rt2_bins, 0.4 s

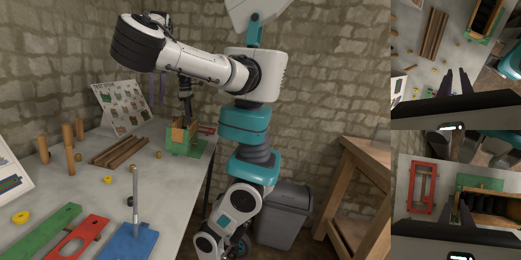R 360 -101 113, -20 -5 -98, -21 98 0, 22. L 320 265 271, 0 0 -100, -74 -67 0, 22. Base. Camera -88 821 430, 38 -86 -34, -90 -43 10

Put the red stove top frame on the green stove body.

0 128 128 142 128 128 128 212 128 128 128 128 128 128 212 128 128 128
